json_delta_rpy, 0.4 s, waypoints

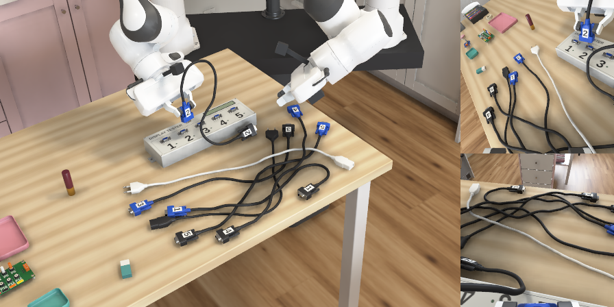R 702 -255 926, 60 61 -53, 71 -70 0, 30. L 807 -7 1017, 15 -82 -55, -94 6 -35, 47. Camera 2045 -56 1852, -78 -5 -63, -2 100 -6

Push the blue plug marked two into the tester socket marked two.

{"right": {"position": {"x": -11.9, "y": -14.1, "z": -23.6}, "rotation": {"roll": -5.0, "pitch": 4.8, "yaw": -10.3}, "grip": 0.00}, "left": {"position": {"x": -0.1, "y": 0.0, "z": 0.1}}}
